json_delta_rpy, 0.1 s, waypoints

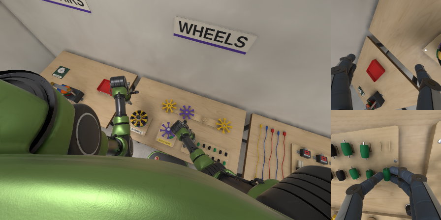R 321 -98 33, -1 -14 -99, 8 99 -14, 11, tips 0 -13 145, 12 16 147, -12 16 147. L 489 405 216, 51 23 -83, -75 -34 -56, 126, tips 0 75 145, 12 -74 147, -12 -74 147. Base. Camera 90 18 1033, 39 11 -91, 27 -96 0

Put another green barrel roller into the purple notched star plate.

{"right": {"position": {"x": -4.9, "y": 23.6, "z": 39.8}, "rotation": {"roll": 0.3, "pitch": -1.7, "yaw": 12.6}, "grip": 0.00, "thumb": {"thumb_x": 0.0, "thumb_y": 7.5, "thumb_z": -2.7}, "index": {"index_x": 0.0, "index_y": -5.9, "index_z": -1.9}, "middle": {"middle_x": 0.0, "middle_y": -6.8, "middle_z": -2.3}}, "left": {"position": {"x": 0.6, "y": -0.4, "z": -0.1}, "rotation": {"roll": -0.2, "pitch": 0.1, "yaw": -0.5}}, "base": {"forward": -0.3, "left": 0.1, "turn_left": 0.0}}
